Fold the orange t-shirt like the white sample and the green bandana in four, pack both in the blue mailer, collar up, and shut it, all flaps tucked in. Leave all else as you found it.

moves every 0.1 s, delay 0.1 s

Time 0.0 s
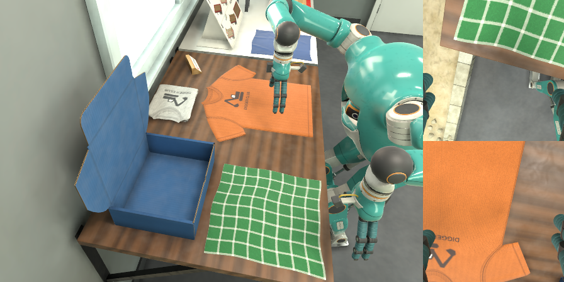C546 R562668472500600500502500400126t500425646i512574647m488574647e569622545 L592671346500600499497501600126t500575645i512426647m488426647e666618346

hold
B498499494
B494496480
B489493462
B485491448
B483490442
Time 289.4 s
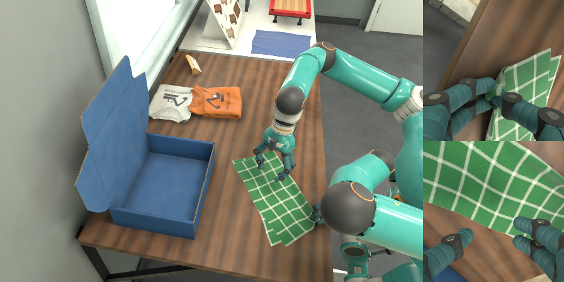C546 R549677394492598484576496436043t500469645i512530647m488529647e590628467 L582698367450585483419448473000t500504642i512494644m488493644e566618326

R500501473498512497500
R502502472498513497500e493496478
R504503471498513497500
R506503470498513497500
R507504469498513497500
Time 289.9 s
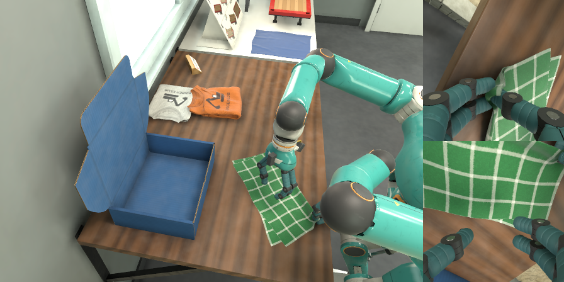C546 R549678379494598483559489420043t500469645i512530647m488529647e586627455 L582698367450585483419448473000t500504642i512494644m488493644e566618326

R508505469499513497500
R509505470499512497500
R509505470498512497500e497498477
R509506471498513497500
R509507473498513497500
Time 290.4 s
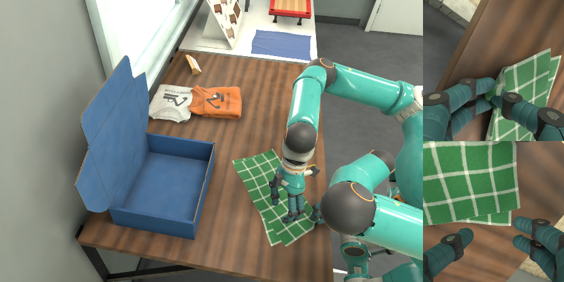C546 R554681361496598481535484408043t500469645i512530647m488529647e583627440 L582698367451585483419448473000t500504642i512494644m488493644e566619326

R508508475498513497500
R507510478499512497500
R506511480499511496500
R505514483499510496500
R504516486499509497500
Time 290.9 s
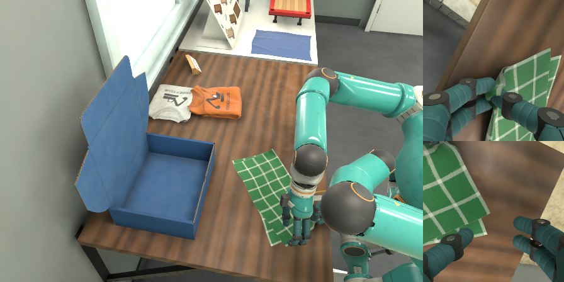C546 R558685350498598480514480403043t500469645i512530647m488529647e582629432 L582698367450585484419448473000t500504642i512494644m488493644e566618326

R503516490499508497500e499505491
R503514493499506498500
R502510495500504498500
R502507496500503499500
R501504498
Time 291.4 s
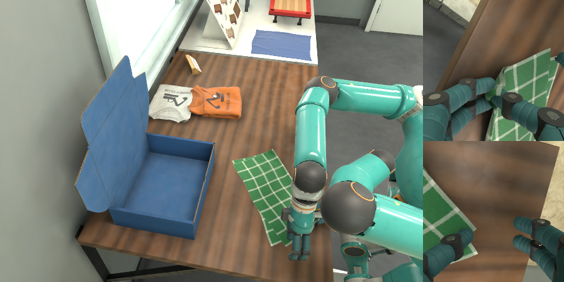C546 R559693344500598479500479402043t500469645i512530647m488529647e582632427 L582698367450585484419448473000t500504642i512494644m488493644e566618326

hold
hold
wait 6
R499501501
R498503501
R497505501
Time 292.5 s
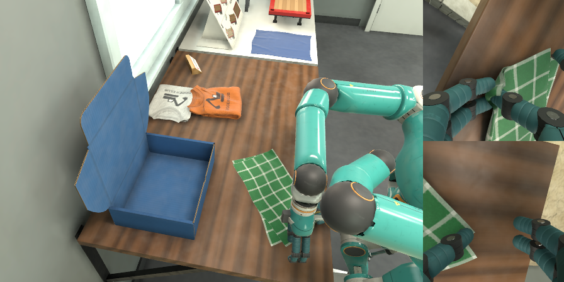C546 R560694344500598479499479402043t500469645i512530647m488529647e582632427 L582698367450585484419448473000t500504642i512494644m488493644e566618326

R498506501
R499506500
R500506500
R501506500
R501505500
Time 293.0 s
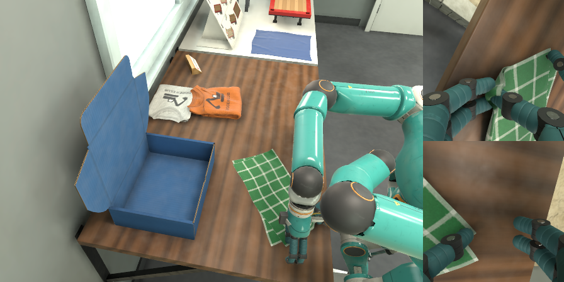C546 R559697344500598479499479402043t500469645i512530647m488529647e581634427 L582698367450585484419448473000t500504642i512494644m488493644e566618326

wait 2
R500503499 Lt500478486i500518491m500519490
Rt500499501 Lt500483491i500514494m500515493
Lt500489494i500509496m500510495
Lt500494498i500505499m500506498
Rt500498501 L501500500t500498499i500502499m500503499
L502500501t500500501i500501500m500502500
L503500501t500501501i500500501m500501500
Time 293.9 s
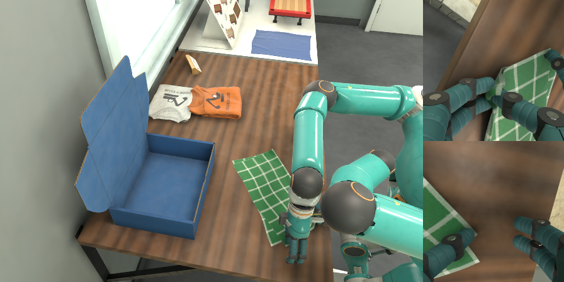C546 R559697344500598479499479402042t500470645i512530647m488529647e581634427 L582698367450585484419448473000t500505643i512493645m488493645e566618326

L503500501t500501501i500499500
L503500501t500501501
Rt500498501 L503500501t500501501i500499500m500500501
L504500501t500501501
L504500501
